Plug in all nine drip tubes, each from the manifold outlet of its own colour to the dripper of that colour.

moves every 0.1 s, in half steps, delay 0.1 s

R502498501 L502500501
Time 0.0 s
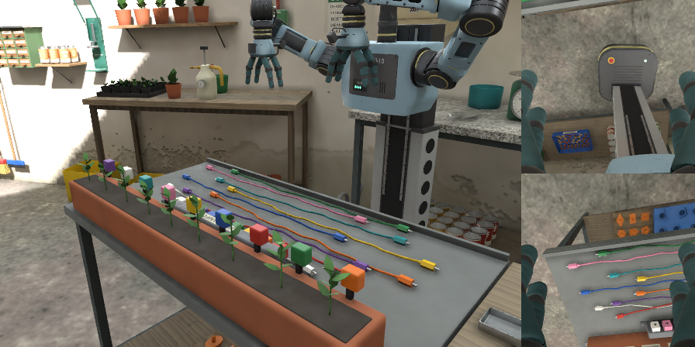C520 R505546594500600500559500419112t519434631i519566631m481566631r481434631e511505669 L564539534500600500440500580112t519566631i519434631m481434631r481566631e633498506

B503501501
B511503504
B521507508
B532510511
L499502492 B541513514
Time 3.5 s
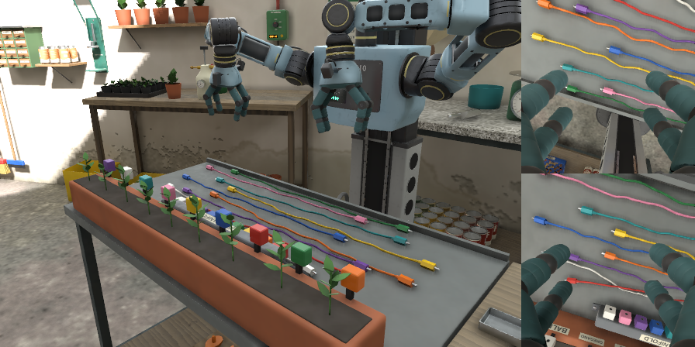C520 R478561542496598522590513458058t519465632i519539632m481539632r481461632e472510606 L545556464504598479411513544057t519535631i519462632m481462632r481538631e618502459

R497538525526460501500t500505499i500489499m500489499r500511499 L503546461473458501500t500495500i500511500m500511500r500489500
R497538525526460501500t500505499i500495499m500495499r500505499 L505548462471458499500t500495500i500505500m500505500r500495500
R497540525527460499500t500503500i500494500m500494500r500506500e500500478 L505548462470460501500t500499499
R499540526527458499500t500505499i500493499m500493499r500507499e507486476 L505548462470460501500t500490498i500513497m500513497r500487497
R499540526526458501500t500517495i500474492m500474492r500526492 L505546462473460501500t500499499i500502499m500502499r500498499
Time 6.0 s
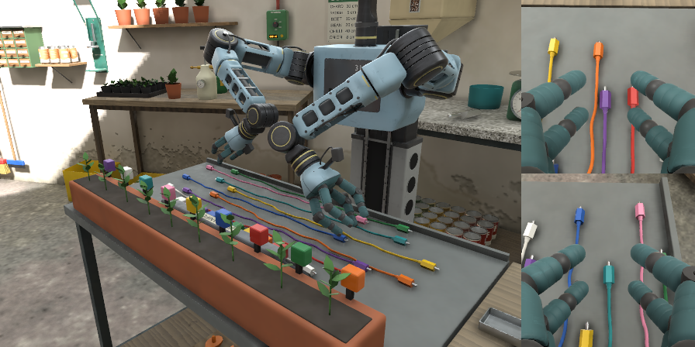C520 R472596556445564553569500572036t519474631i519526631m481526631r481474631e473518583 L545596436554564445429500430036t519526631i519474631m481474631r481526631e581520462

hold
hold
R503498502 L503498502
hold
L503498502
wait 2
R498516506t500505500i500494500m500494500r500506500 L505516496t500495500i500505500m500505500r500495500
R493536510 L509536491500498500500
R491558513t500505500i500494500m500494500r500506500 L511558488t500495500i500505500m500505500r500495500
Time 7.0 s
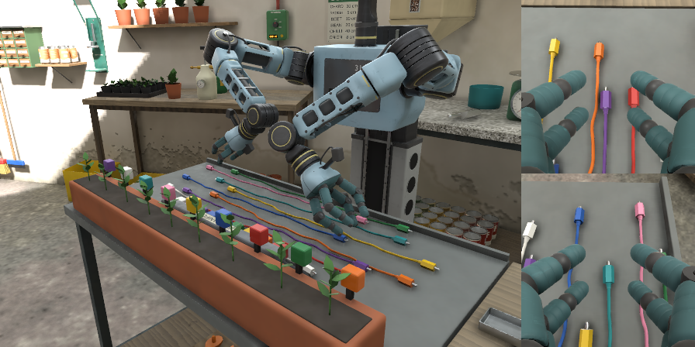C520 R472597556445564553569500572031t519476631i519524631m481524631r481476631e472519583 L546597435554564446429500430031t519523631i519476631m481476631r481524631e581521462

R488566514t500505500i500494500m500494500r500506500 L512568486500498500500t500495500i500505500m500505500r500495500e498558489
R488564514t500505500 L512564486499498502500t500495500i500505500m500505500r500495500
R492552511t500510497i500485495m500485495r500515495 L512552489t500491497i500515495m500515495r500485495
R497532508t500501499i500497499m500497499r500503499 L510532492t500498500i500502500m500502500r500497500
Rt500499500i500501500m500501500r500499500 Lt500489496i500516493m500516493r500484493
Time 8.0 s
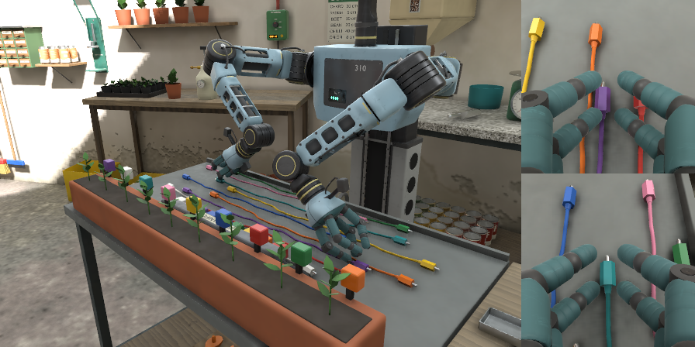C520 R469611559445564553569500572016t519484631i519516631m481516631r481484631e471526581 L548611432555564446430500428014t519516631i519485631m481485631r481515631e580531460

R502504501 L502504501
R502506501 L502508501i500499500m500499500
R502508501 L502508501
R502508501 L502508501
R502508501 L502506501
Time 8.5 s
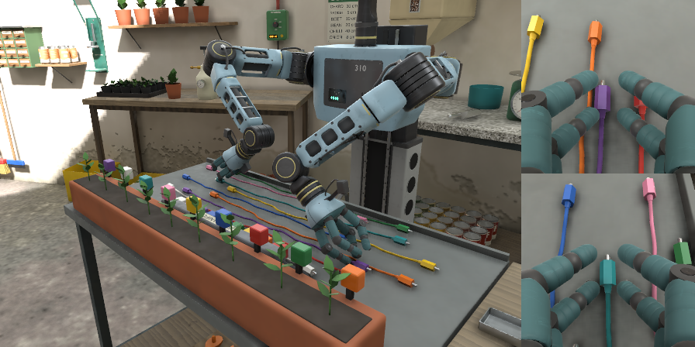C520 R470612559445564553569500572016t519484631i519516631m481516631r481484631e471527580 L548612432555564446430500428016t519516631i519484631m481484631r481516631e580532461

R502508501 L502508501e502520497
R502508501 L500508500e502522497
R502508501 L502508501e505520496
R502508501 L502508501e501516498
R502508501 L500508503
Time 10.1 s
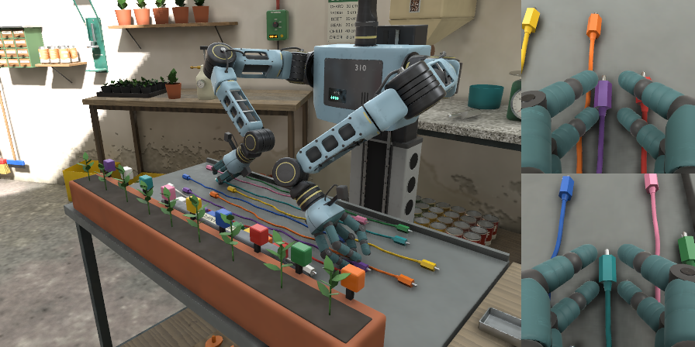C520 R470615559445564553569500572011t519486631i519514631m481514631r481486631e471529579 L548615432555564446430500428012t519514631i519486631m481486631r481514631e581535460

Rt500505500i500495500m500495500r500505500 L507500505t500495500i500505500m500505500r500495500
Rt500505500i500495500m500495500r500505500 Lt500495500i500505500m500505500r500495500
Rt500505500i500495500m500495500r500505500 Lt500495500i500505500m500505500r500495500
Rt500504500i500495500m500499500r500506500 L503500502t500495500i500505500m500500499r500500499
Rt500505498i500491496m500490496r500511496 Lt500495500i500505500m500500499r500500499
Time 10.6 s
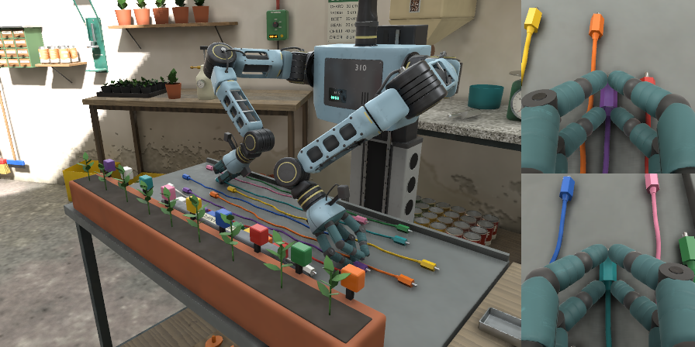C520 R469615559445564553569500572000t519493631i519508631m481510632r481490632e471529579 L548615433555564446430500429000t519507631i519492631m481491632r481510632e581535460

Rt500518490i500473483m500471483r500529483 Lt500494500i500506500
Rt500529479i500459464m500456464r500543464 Lt500497499i500504499m500501500r500499500
Rt500534472i500454452m500452451r500548450 Lt500487493i500520489m500517492r500483492
Lt500475483i500538472m500535477r500465477
Rt500532474i500455452 Lt500465471i500548451m500545457r500454457
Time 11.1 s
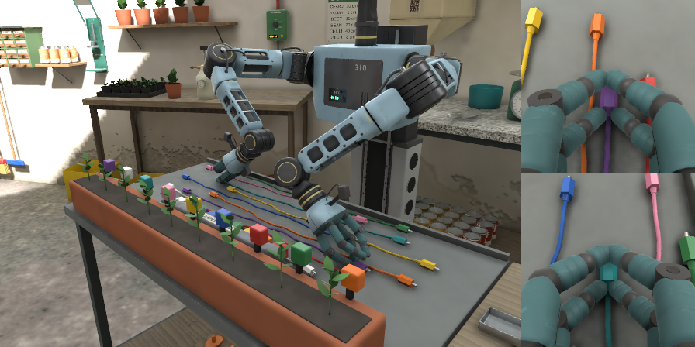C520 R469615559445564553569500572000t519496629i519505631m481508631r481492632e471529579 L549615433555564446430500428000t519504632i519493632m481492630r481510631e581535459

Lt500465469i500548447m500546453r500453453
Lt500466470
Lt500466472i500549447
Lt500467472
R496502509 L507498493
R486498520 L518496481
R474498531 L532494464
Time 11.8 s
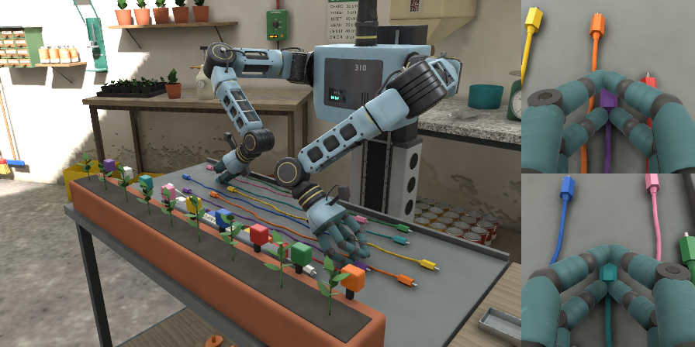C520 R469615559445564553569500572000t519497629i519505631m481508631r481492632e471528580 L549615432555564446430500428000t519501630i519493632m481493630r481509630e582535459

R465496539 L540494453
R459498545500502500500e484498555 L550496442e552504478
R453498550e481512577 L560496432500502500500e561510469
R447498555500502500500e482524589 L566498426e571516469
R443498560500502500500e486524593 L569498422e567512474
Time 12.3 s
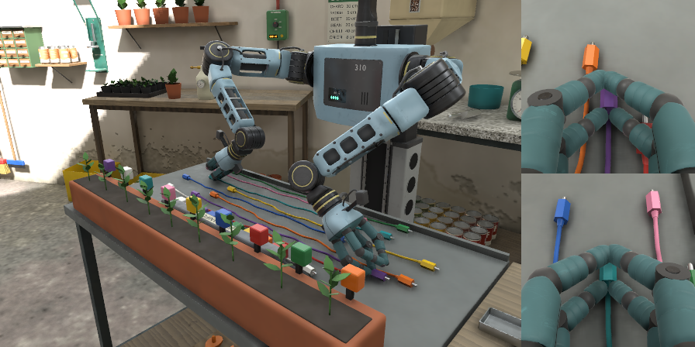C520 R461614568445565553570500572000t519497629i519505631m481508631r481492632e468529594 L558614420555564446430500429000t519501630i519493632m481493630r481509630e593535454

R442498562e492524592 L568498420500502500500e566516478
R443498560502502501500e496528593 L568498420e561514482
R448500557e502532584 L564498425e553512491
R455502551e506530575 L559500434e545510495
R460502543500502503500e506520558 L548502446e539514496
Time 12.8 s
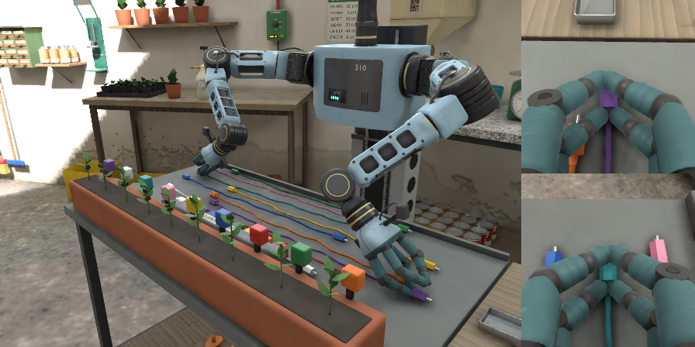C520 R449614580447565554571499571000t519497629i519505631m481508631r481492632e467535613 L572614404554565446429501429000t519501630i519493632m481493630r481509630e606538450

R468502536e508516545 L541504455498502499500e531518497
R477504526e505512531 L529502469e523514499
R487502515500500500500 L517502483e512504501
hold
hold
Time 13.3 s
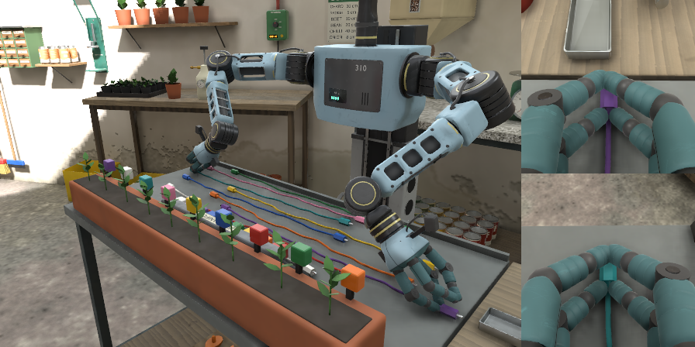C520 R444615586447564555571500570000t519497629i519505631m481508631r481492632e469537619 L578615396554564446429501430000t519501630i519493632m481493630r481509630e610540450

hold
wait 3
L498498503
hold
L498498503
hold
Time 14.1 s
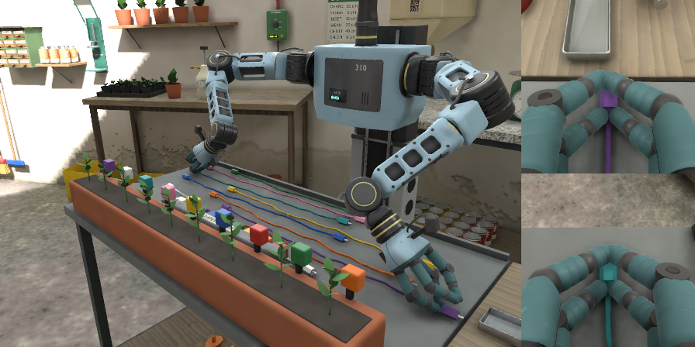C520 R444615586447565555571500570000t519497629i519505631m481508631r481492632e469537619 L578615396554564446429501430000t519501630i519493632m481493630r481509630e610540450

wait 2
Rt500527479i500459460m500457459r500544459 Lt500472478i500545456m500542462r500457462
Rt500508493i500480485m500478484r500523484 Lt500492492i500523482m500521485r500478485
Rt500485501i500511499m500508498r500492498 Lt500517500i500491497m500491499r500507499
Rt500478502i500522501m500518500r500482500 Lt500523501i500480499m500481500r500517500
Rm500520501r500479501 Lm500479501r500520501
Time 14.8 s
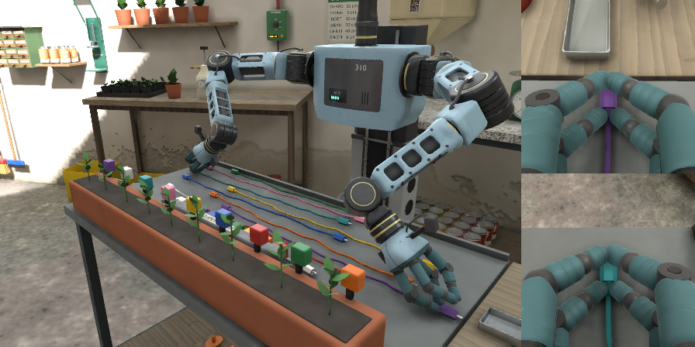C520 R443615586447564555571500570000t519492629i519505629m481509630r481491630e469537619 L578615396554564446429501430000t519507629i519494630m481491629r481509630e609540450

Rr500480501 L502498501m500486501r500514501
Rt500497500m500509500r500485500 Lm500495501r500505501
Ri500502500m500502500r500489500
Rm500499500r500494500
Rr500497500 Lm500501500
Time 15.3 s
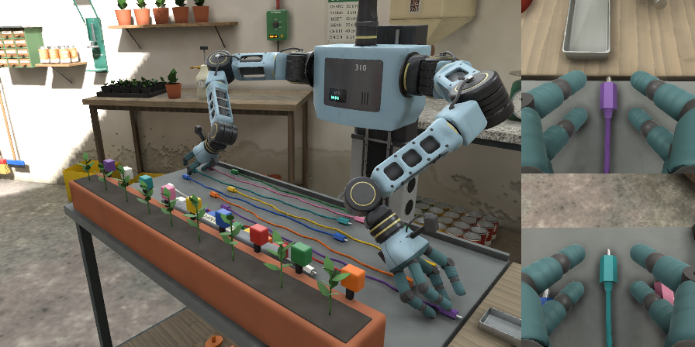C520 R444615586447564555571500570036t519474631i519526631m481528631r481468630e469537619 L578615396554564446429501430035t519526631i519474631m481473631r481527631e609540450

R503486500m500498500r500500501 L499486504
R506466495r500502500 L497466508
R507448493r500505500 L491444516
R507438490r500506500 L488432528
R501440484r500505500 L478428548
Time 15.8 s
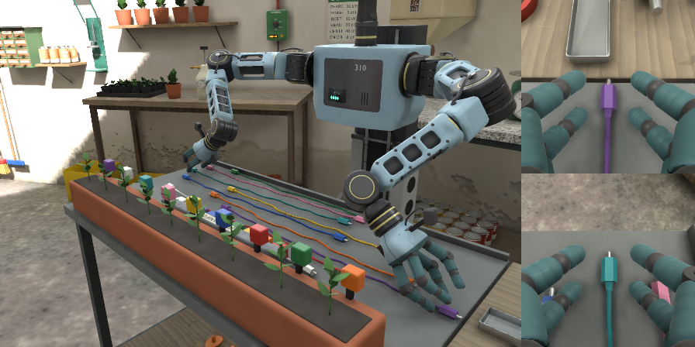C520 R444609585447565555571500570036t519474631i519526631m481527631r481469631e469535621 L577609397554564445429500430036t519526631i519474631m481474631r481527631e611536449

R497446476500502500500r500504500 L470428572500500500500
R493460471 L458440592
R495476472 L450456607500500500500
R498490474500502500500 L446474616
R501498474 L443488621500500500500e443490509
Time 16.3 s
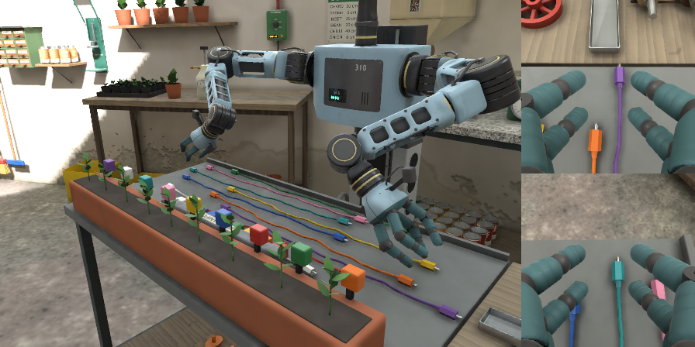C520 R444601580447565555572500570036t519474631i519526631m481527631r481474631e469532619 L570597412553564445428500430036t519526631i519474631m481474631r481527631e611532450

R501502474 L441496623e424482515
R501506471502502501500 L440500624e412476521
R499506470 L440500624e402464532
R501508471 L440500624e399466540
R502508472 L441500623e398468548
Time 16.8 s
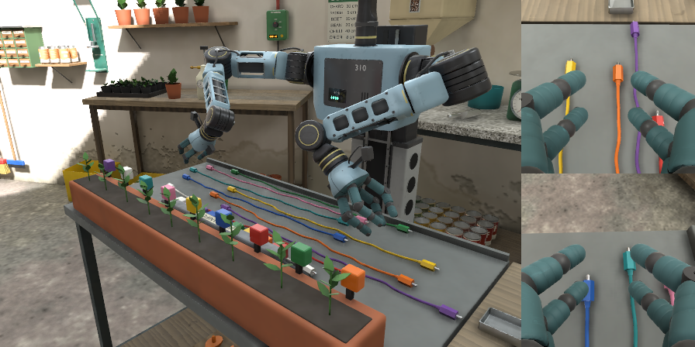C520 R443601574448564556573499568036t519474631i519526631m481527631r481474631e467532612 L558595437553564444428499431036t519526631i519474631m481474631r481527631e597528453

R501508474 L443500624e400470557
R502506472497502500500 L442508618502500501500e401482562
R501508467 L441518610e408502562
R503508471 L450532579
R502504480500502500500 L463546543
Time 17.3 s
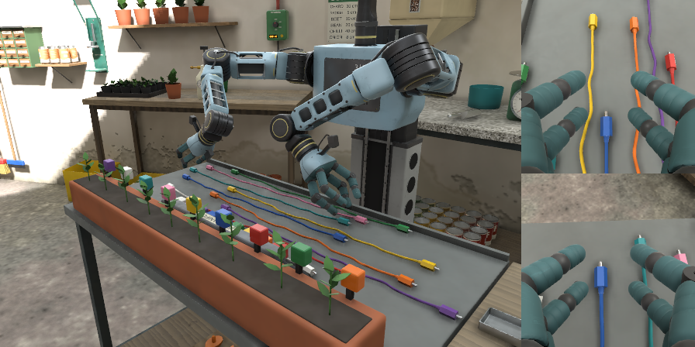C520 R443603568448564556574500568036t519474631i519526631m481527631r481474631e467533604 L544597463553564444428499431036t519526631i519474631m481474631r481527631e574524467

L481542513
hold
L500510500
hold
hold
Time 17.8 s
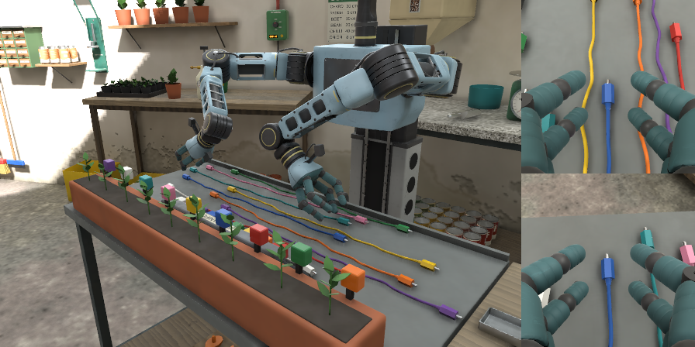C520 R443604566449564557574500567036t519474631i519526631m481527631r481474631e467534603 L540603466553564445428500431036t519526631i519474631m481474631r481527631e570527469

hold
hold
L504500498
hold
L504500498
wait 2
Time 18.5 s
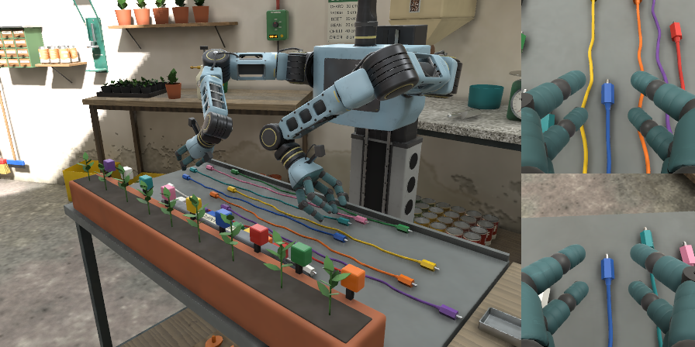C520 R443604566449564557574500567036t519474631i519526631m481527631r481474631e467534603 L541603466553565445428500431036t519526631i519474631m481474631r481527631e570527469

R498512506500498500500t500504500i500495500m500496500r500504500 L509514494t500496500i500504500m500505500r500494500
R493526510500496500500 L512526489500498500500
R491538513500494500500t500504500i500495500m500496500r500504500 L518540485t500496500i500504500m500505500r500494500
R491542513t500504500i500495500m500496500r500504500 L516544484500498500500t500496500i500504500m500505500r500494500
R495540511499496502500t500504500i500495500m500496500r500504500 L514544488t500496500i500504500m500505500r500494500
R497534508499496502500t500504500i500495500m500496500r500504500 L511538491t500496500i500504500m500505500r500494500
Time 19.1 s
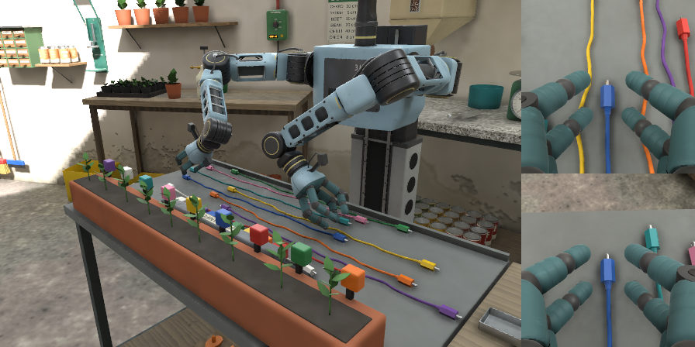C520 R441610568447564556572500569024t519480631i519520631m481521631r481479631e467536603 L543610464554564445429500430025t519520631i519479631m481480631r481519631e571532468

R499526504t500504500i500495500m500496500r500504500 L508528496t500496500i500504500m500505500r500494500
R500518503t500504500i500495500m500496500r500504500 L506518499t500496500i500504500m500505500r500494500
Rt500504500i500495500m500496500r500504500 L503510500t500496500i500504500m500505500r500494500
Rt500504500i500495500m500496500r500504500 Lt500496500i500504500m500505500r500494500
Rt500504500i500495500m500496500r500504500 Lt500496500i500504500m500505500r500494500
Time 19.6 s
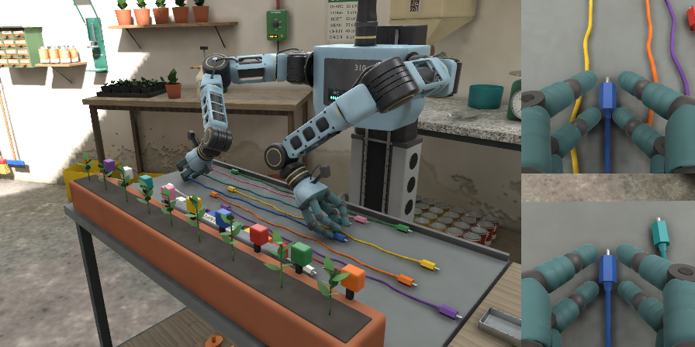C520 R440615568446564555571500570010t519486631i519512631m481516631r481484631e467538603 L544615463554564445429500430013t519514631i519485631m481487631r481510631e570534468

Rt500504500i500495500m500496500r500504500 Lt500496500i500504500m500505500r500494499
Rt500504500i500495500m500495500r500504500 Lt500496500i500504500m500501500r500498499
Rt500504500i500495500m500495500r500504500 Lt500496500i500504500m500500499
Rt500504500m500494500r500504500 Lt500496500i500504500m500500499
Rt500505500m500494499r500504500 Lt500496500i500504500
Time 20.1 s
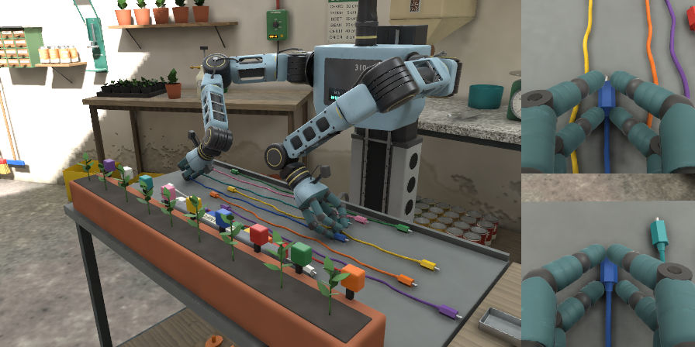C520 R441615569446564555571500570000t519492631i519506631m481514632r481490631e467538603 L544615463553564445429500430001t519508631i519491631m481489631r481509632e570534468

Rt500504500m500493499r500505500 Lt500496500i500504500
Rm500493499r500505500 Lt500495500i500505500
Rm500493499r500502500 Lt500495500i500505500r500499500
Rt500506497i500490496m500491496r500507497 Lt500498499i500502499r500498499
Rt500518490i500473484m500473485r500525485 Lt500496497i500507496m500505498r500494497
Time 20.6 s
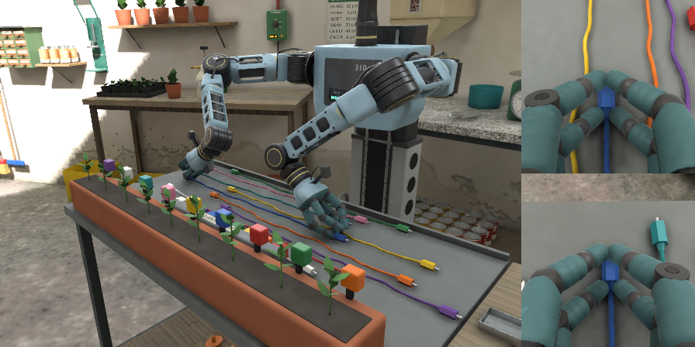C520 R441615568446564555571500570000t519494632i519507632m481512632r481492632e467538603 L544615463553564445429500430000t519505632i519492633m481489631r481509631e570534468

Rt500529479i500459465m500458467r500540467 Li500507496
Rt500535471i500453449m500451452r500546452 Lt500489495i500517492m500515494r500484493
Ri500453449 Lt500476485i500535475m500534478r500466477
L502500501t500466473i500546454m500545458r500454456
Rt500533473 Lt500466471i500547450m500547454r500453452
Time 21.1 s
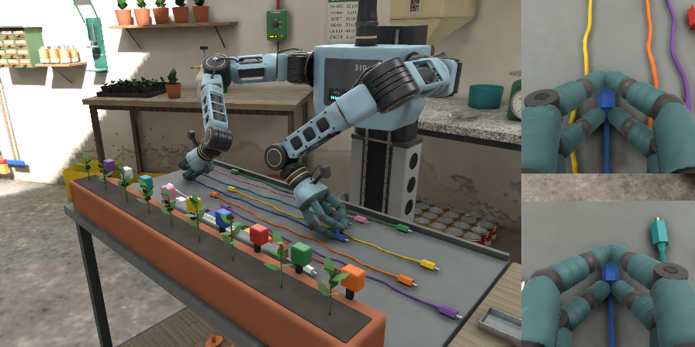C520 R441615568446564555571500570000t519497630i519505632m481510631r481494631e467538603 L544615463553564445429500430000t519503630i519494631m481490630r481507631e570534468

Li500547451
Lr500454453
Lt500468473
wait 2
R503480500500498500500 L503476502500502500500
R506456502500496500500 L504454505500504500500
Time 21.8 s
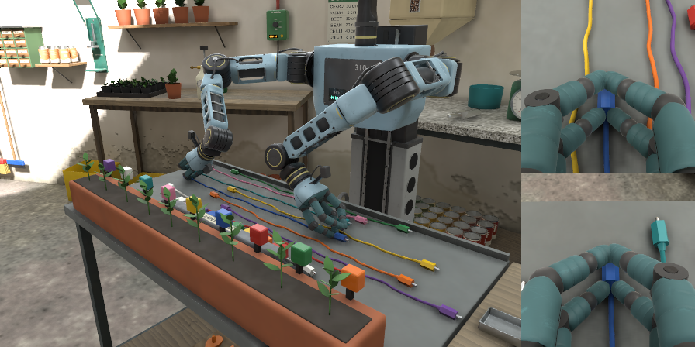C520 R441614568446564554571500570000t519497630i519505632m481510631r481494631e467538603 L544614463553564445428500430000t519502629i519493631m481490630r481506630e571534468

R510436502500494500500 L504434508500506500500
R516426501500492503500e502464526 L506428509500508500500
R522426493502484501500e502464521 L503426509500516500500
R528428481502476501500e502464514 L500430510500524500500
R536430469500464500500 L498432510500534497500
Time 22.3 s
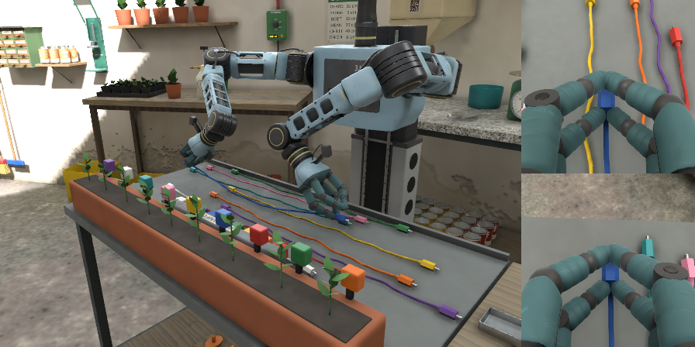C520 R443600567441564549564500577000t519497630i519505632m481510631r481494631e467531608 L544600465548565441422500437000t519502629i519493631m481490630r481506630e574524466

R545432460500458500500 L495434511500542500500
R550438457500456500500 L490438508500548500500
R550444452502456501500 L485442504500548500500
R552454446502456501500 L478454500501546498500
R553464437502456501500 L472462495501544498500
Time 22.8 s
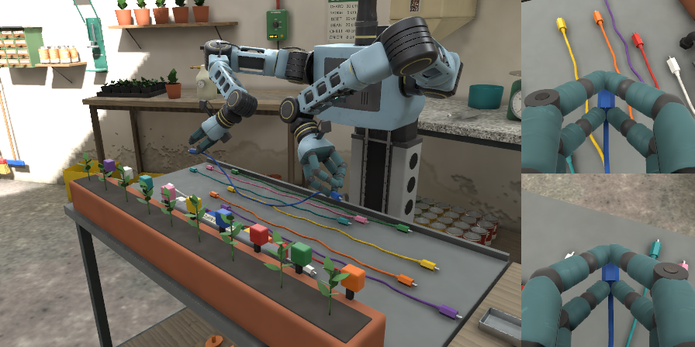C520 R453588557429564529538500593000t519497630i519505632m481510631r481494631e468526609 L540588466527565429406500465000t519502629i519493631m481490630r481506630e579513466

R558476424500456500500 L464472492500544500500
R563486413500454500500e503478439 L458478487500544500500
R567494403500452500500 L451484486500546500500
R571498398500450500500 L445486481500548500500
R572502394500450500500 L442488479500550500500
